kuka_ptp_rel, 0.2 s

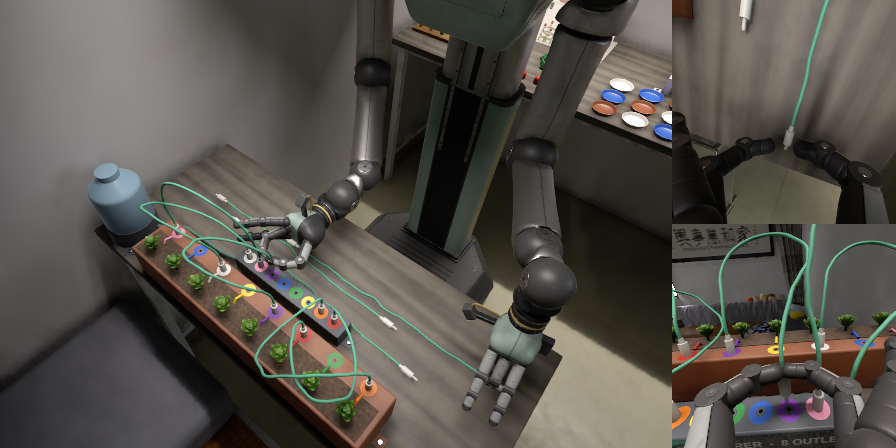R joints 3 -4 -33 71 36 11 96, 645 -54 100, 100 -3 -3, -3 -100 1, 0, tips 0 -10 128, 23 103 128, 0 6 131, -23 103 128. L joints 10 1 24 94 6 -91 -22, 533 412 53, 22 3 -98, -97 -13 -22, 18, tips 0 19 129, 23 -103 129, 0 -17 130, -23 -103 129. Torso joints 810. Base. Camera 968 396 855, -50 -41 -76, -64 77 0

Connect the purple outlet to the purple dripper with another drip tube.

R: PTP_REL {A1 -0.03, A2 -0.05, A3 0.00, A4 -0.15, A5 0.03, A6 0.16, A7 0.03}
L: PTP_REL {A1 1.24, A2 -0.37, A3 2.10, A4 -2.41, A5 -2.57, A6 -0.12, A7 -3.92}
L: GRIP(17.4)
